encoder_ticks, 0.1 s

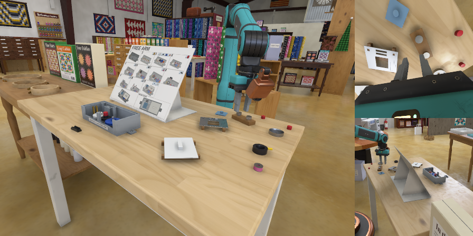R joints -27 -8 119 -1 69 -23, 499 220 62, 1 -1 -100, -77 64 -1, 30. Base. Camera 1200 398 277, -78 -52 -36, -56 82 4
1742,1952,3399,2041,2837,1789,30,0,0,2048

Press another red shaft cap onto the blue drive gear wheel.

1639,1907,3449,2047,2833,1890,30,0,0,2048
